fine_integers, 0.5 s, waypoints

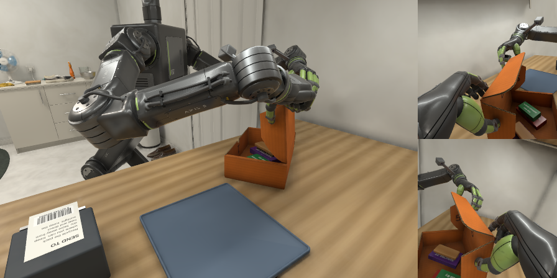R 479 -300 202, -1 60 -80, 70 58 42, 35, tips 14 12 125, 15 81 125, 6 43 74, -10 41 66, -22 39 60. L 519 -109 200, -24 -54 -80, -45 80 -40, 54, tips 14 -12 125, 21 -81 126, 4 -81 125, -12 -82 121, -27 -84 109. Base. Camera 431 -854 349, -22 90 -38, 97 23 -3
47859,-29954,20246,-10458,-25665,-8434,3498,1405,1216,12475,1493,8078,12542,609,4350,7434,-1004,4059,6583,-2176,3936,5965,51934,-10892,19973,5360,-26244,7173,5411,1417,-1186,12458,2105,-8104,12560,397,-8091,12515,-1240,-8189,12137,-2710,-8355,10936,0,0,0

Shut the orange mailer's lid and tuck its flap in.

44712,-29365,18601,-9459,-26439,-8954,3381,1613,1353,12477,1568,8113,12506,611,4358,7399,-1004,4058,6589,-2154,3938,5975,48807,-10410,18390,4244,-26696,7892,5237,1585,-1362,12358,2103,-8138,12561,401,-8103,12516,-1243,-8172,12135,-2713,-8362,10951,-4,3,3
